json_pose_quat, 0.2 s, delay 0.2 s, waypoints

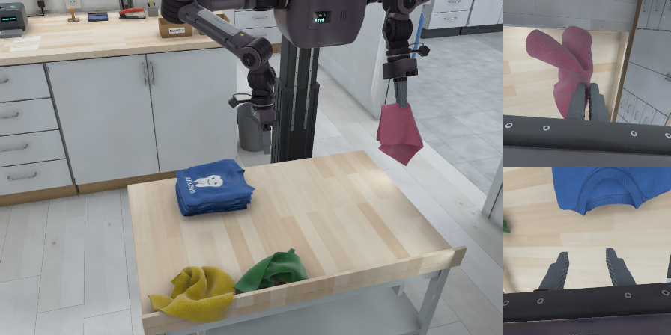R 432 -314 973, 26 -1 -97, -97 4 -26, 50. L 517 70 1113, 47 -2 -88, 88 -3 47, 5. Base. Camera 1561 -695 1713, -79 24 -56, 28 96 2
{"right": {"position": [0.432, -0.314, 0.973], "rotation": [0.090, -0.686, 0.716, -0.094], "gripper": 0.050}, "left": {"position": [0.517, 0.070, 1.113], "rotation": [0.175, 0.699, 0.673, 0.166], "gripper": 0.005}, "base": [0.000, 0.000, 0.000]}

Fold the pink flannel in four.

{"right": {"position": [0.431, -0.317, 0.973], "rotation": [0.092, -0.686, 0.716, -0.092]}, "left": {"position": [0.515, 0.066, 1.115], "rotation": [0.171, 0.700, 0.673, 0.166], "gripper": 0.007}}
